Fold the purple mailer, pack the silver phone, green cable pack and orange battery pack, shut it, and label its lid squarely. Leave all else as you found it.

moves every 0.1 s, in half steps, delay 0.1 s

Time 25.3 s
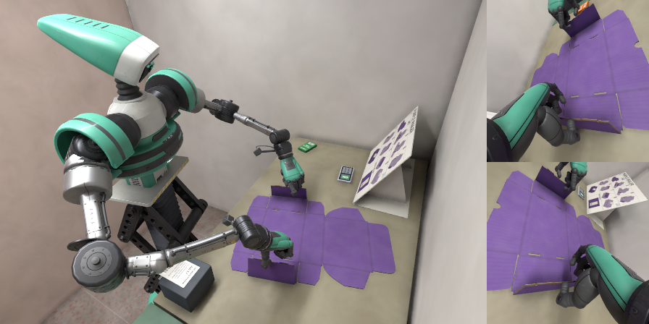C533 R508682387503599490571505570024t518520605i516575607m506544575r490540566l479539559e415621342 L529682465507600507475495597023t519479605i516425607m506456575r490460566l478461560e470628551

R512470489503500499500 L518470505497500501500
R533462476506500499500 L538462504494500501500t498502501
R558472466508500498500t499500500 L568470499492500502500t499501501
R586484461511498498500 L595486491491500503500
R593506461511498498500 L604506487489500502500
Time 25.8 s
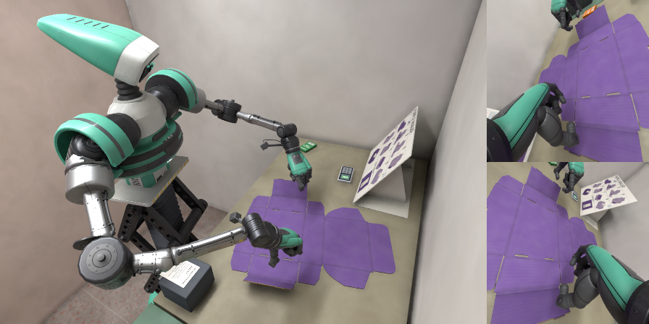C533 R516676383504600494571502570027t517518606i516575607m506544575r490540566l479539559e419620343 L538676465506600503475499597026t516482607i516425607m506456575r490460566l478461560e473627548

R591524464512500496500 L597524487487500501500
R565550474512500496500 L570548491487500501500
R533574486512500496500 L540570498489500502500
R508586496509500497500 L513584502490500501500
R497582498507500497500 L499582504493500500500
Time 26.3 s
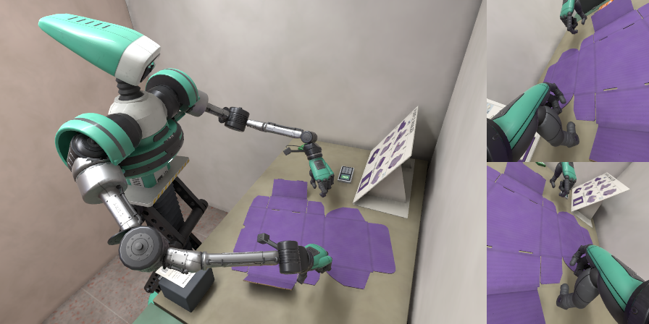C533 R533687376506600505571492570026t517518606i516575607m506544575r490540566l479539559e433624354 L557687462503600493475508597027t516482607i516425607m506456575r490460566l478461560e481630532

R496564499504500498500 L496564502496500499500
R497544501 L497542501
R499524502 L500522500
L500510500
hold
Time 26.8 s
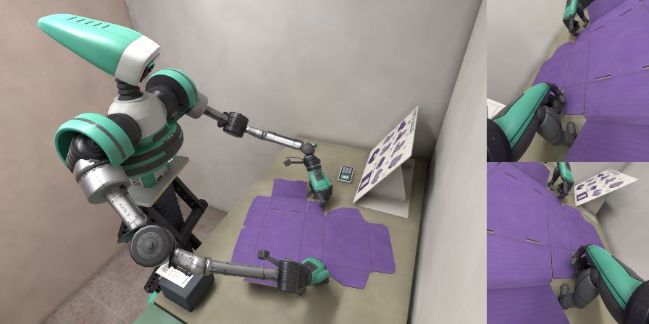C533 R533698376508599507571490570026t517518606i516575607m506544575r490540566l479539559e435629361 L557698462503599490475511596026t517482606i516425607m506456575r490460566l478461560e479634527

Rt501500500
L500504500
R502502501 L498504499
R504502508 L497504491
R508502517 L496504481t500499500
R511502524e508496505 L496504473
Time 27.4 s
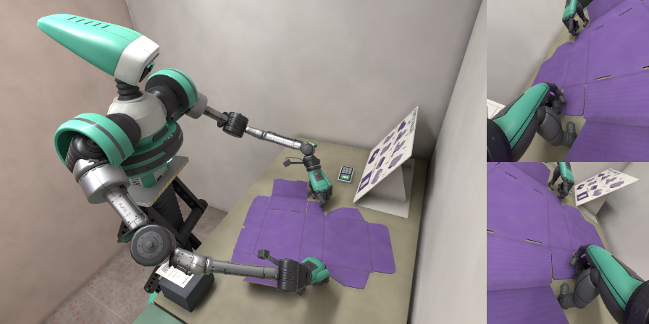C533 R533698377507599507571490570026t517518606i516575607m506544575r490540566l479539559e436629361 L556698461503599490475510596026t516482606i516425607m506456575r490460566l478461560e479634527

R512500522t500500501 L498502474
R509492515 L498494482
R506486513497500501500 L497488486503500499500
R505478511492500502500t501503499 L497480486508498498500
R504472512489500502500 L497474486512498496500
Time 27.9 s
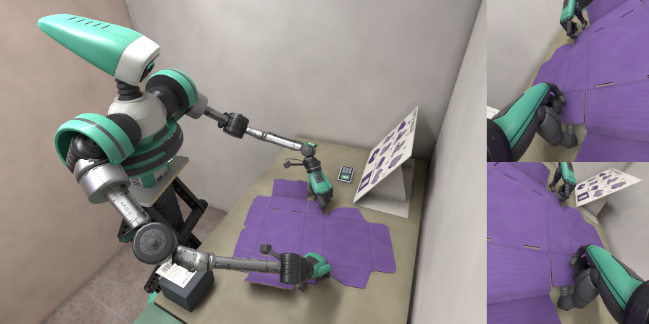C533 R535697380507600505571492570028t515516608i516575607m506544575r490540566l479539559e437628361 L556697458503600492475508597028t514483608i516425607m506456575r490460566l478461560e480634525

R505470515486500503500t502504498 L494470484515500495500t503497498
R506468520483500503500 L493470481517500497500e514482504
R508466524481502504500t504505497 L494468477518500495500t504497498
R510466528482502505500 L493468471518500495500
R510466535t504505497 L490466465t505496498
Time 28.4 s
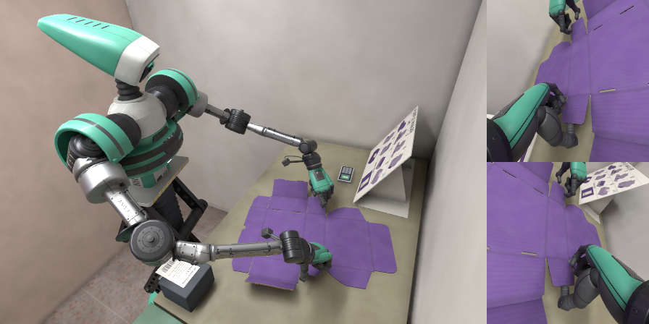C533 R535690382503599491571504570027t515517607i516575607m506544575r490540566l479539559e438624358 L556690456508599506475496597027t515483607i516425607m506456575r490460566l478461560e482631527

R511468541500500500500t504504498 L489470459499500502500
R514474545511502498500 L486476455488498504500t504497498
R515482546520504494500 L486482452480494506500
R514490548526508493500 L485492450474492507500t503499499
R516500549527510492500t501499500 L486502448473490508500t503501500
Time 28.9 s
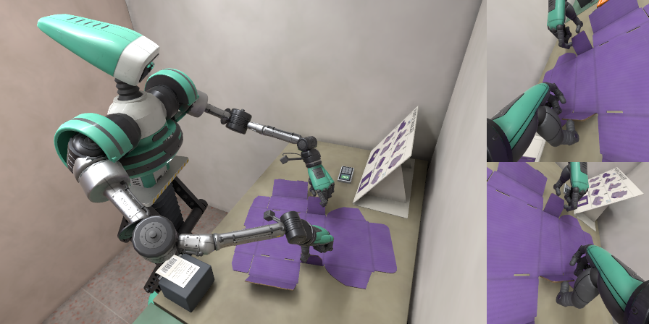C533 R538682391505600497572499569023t519522605i516575607m506544575r490540566l479539559e440622359 L553682447506600500473501596023t517478605i516425607m506456575r490460566l478461560e484629525

R515512550522512493500t500498501e498518513 L486514448478488507500
R515524550515514495500 L487528451485486505500t502503502
R513538542511514498500t499496502 L489542459491486503500t501504502
R512540537508512498500t498497501 L493540464493488500500t500503502
R508542524506510499500t498498501 L493542474494490501500t498502501
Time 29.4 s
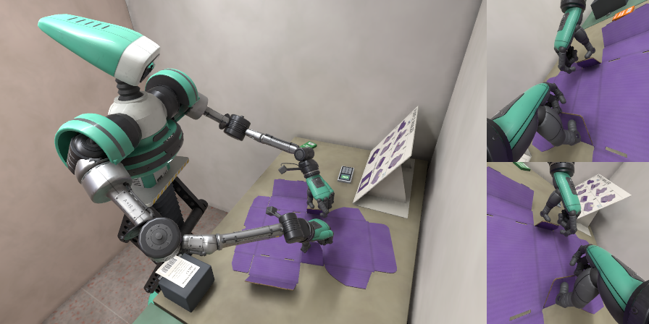C533 R542687403509599511579486560025t518519606i516575607m506544575r490540566l479539559e440626363 L550687435502599486463514592025t520481606i516425607m506456575r490460566l478461560e481634521

R502542518504508498500t498499501 L494542484494490501500t497502501
R501538510 L495538489t497501500
R501530506501504498500 L498532496
R502518504 L499518497t498500500
R502504501 L501502498t499500500
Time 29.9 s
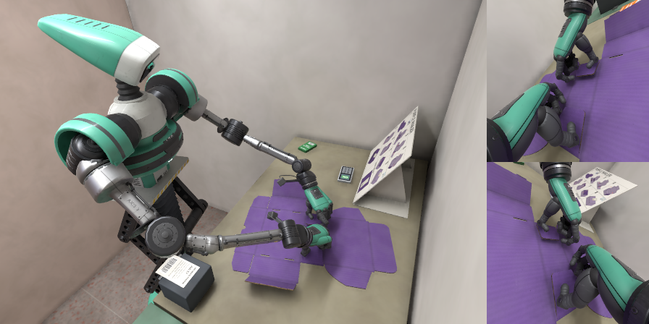C533 R543696407510599513582484556026t516518607i516575607m506544575r490540566l479539559e441630368 L549696431502599484458516589027t517482606i516425607m506456575r490460566l478461560e479638517

R502474501 L500476500
R501446498 L501448498
R501418498 L500418500
R492406497e494466458 L495404504
R476408493500498500500 L482410517t501499500
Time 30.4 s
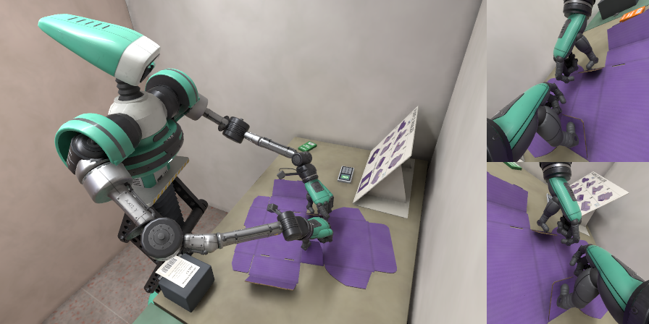C533 R543685407511599513582484555026t516518607i516575607m506544575r490540566l479539559e440628365 L549684431503599484458516589027t516482606i516425607m506456575r490460566l478461560e480636519

R454428489 L467430531500502500500
R427458483497496501500 L445460550503506499500e481490576
R406480479497494501500 L428480565503508499500
R392494475497492501500 L417492575503508499500
R388498474499492502500 L415496578502506501500
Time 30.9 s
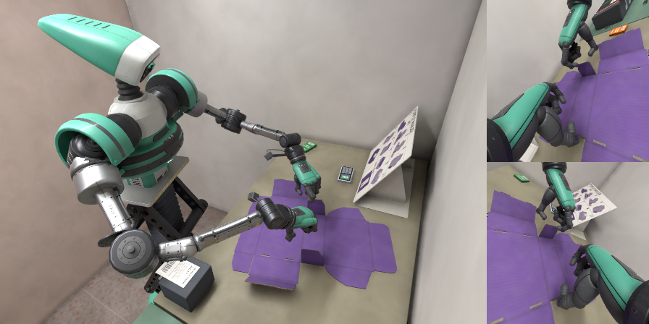C533 R527672403510599511580485558026t516518607i516575607m506544575r490540566l479539559e429623351 L537672442503599485462515591026t517481606i516425607m506456575r490460566l478461560e477633535

R388500474499492502500 L416500581502506501500
R388500474497492501500 L416500581502508501500
R388500474496492502500 L416500581504508501500
R388502474496492502500 L418500578504508501500
R397510475498492503500 L424510572504508501500
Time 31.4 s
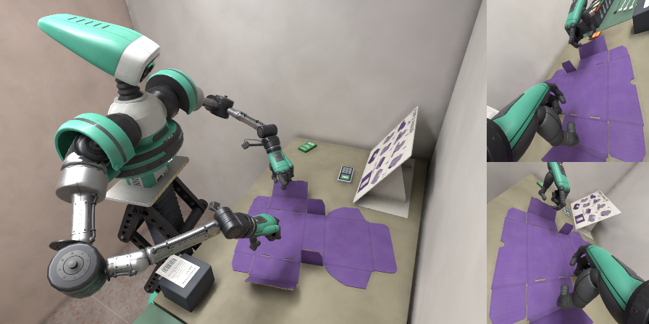C533 R499671397509599509576487564026t516518607i516575607m506544575r490540566l479539559e406618338 L516671462503599487467513593026t517481606i516425607m506456575r490460566l478461560e463624559

R410524477499492502500 L433522566503508499500
R438550478499492502500 L454550551503508499500
R463574480497492501500 L479574536502506501500
R485588486498494503500e506518506 L496590521503506502500
R498590489498494503500 L504590512
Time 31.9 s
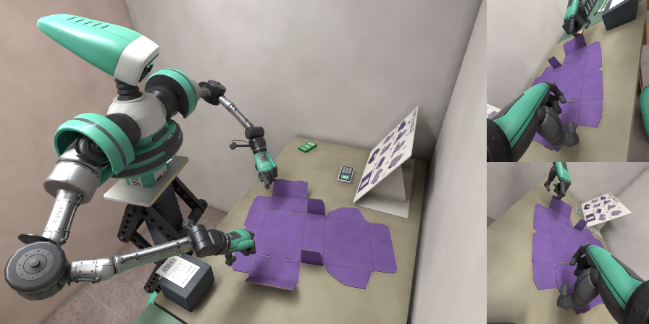C533 R481682392508599508572488568026t516518607i516575607m506544575r490540566l479539559e391610333 L504682475503599489472512595026t517481606i516425607m506456575r490460566l478461560e455611571

R503576492 L506574506503504499500
R501558496498498499500 L502558504
R498538499 L501538503
R498526499 L499526502
R500514500 L500512500
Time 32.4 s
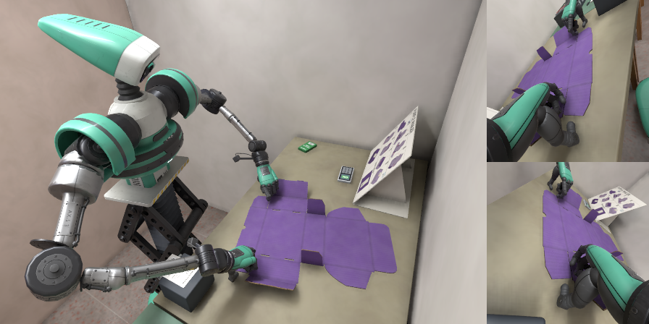C533 R481698390508599507571490570026t516518607i516575607m506544575r490540566l479539559e394617336 L505698476503599490475510596026t517481606i516425607m506456575r490460566l478461560e454620567

hold
L500504500
Rt500501500
hold
R502502504 L499504494
R507500512 L497502486t499501501
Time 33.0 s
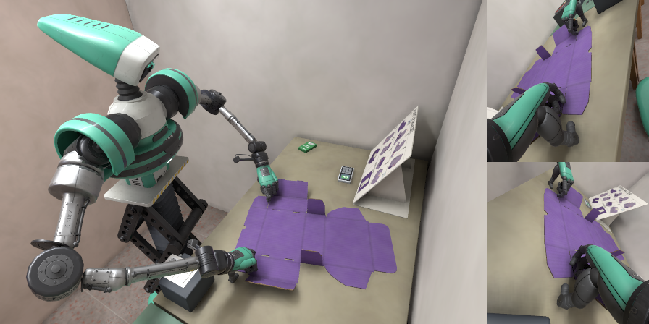C533 R481699390508599507571490570026t516519606i516575607m506544575r490540566l479539559e395617336 L505698476503599490475510596026t517481606i516425607m506456575r490460566l478461560e454621567

R510500518t501500500 L494502477
R510502521500498500500 L493502474
R508498517 L493498478
R505490511497500501500 L494490487500498500500
R503482509496500502500 L495484489503500499500t502499500
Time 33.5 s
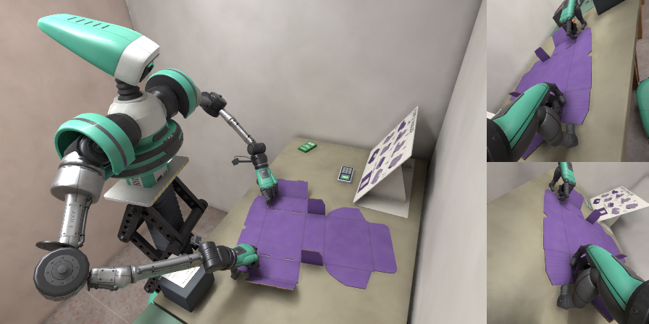C533 R483699393507600506570490571027t516518607i516575607m506544575r490540566l479539559e396619337 L504698472503600491475510596028t514483607i516425607m506456575r490460566l478461560e454623565

R503474509492500502500 L497478491508500498500
R502472511486500503500t502502499 L494472487514500497500t504497498
R503470514483502503500 L494470484517498497500
R507468519482502505500t503503498 L494468480518498495500t505496498
R508466524482502505500 L493466474518498495500t504496497
